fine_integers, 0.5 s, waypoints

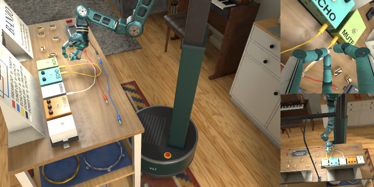R 495 191 926, 48 21 -85, 74 -61 26, 13, tips 0 -8 148, 21 12 150, -10 6 150. Base. Camera -136 1138 1668, 19 -71 -68, -96 -26 1
49504,19111,92611,26663,13668,8428,1268,0,-816,14820,2097,1211,14972,-1001,578,14989,0,0,0

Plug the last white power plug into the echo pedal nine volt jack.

45153,23664,87963,25681,17177,7534,2755,0,1457,13230,2195,1247,14972,2284,-1313,11971,5,-1,1
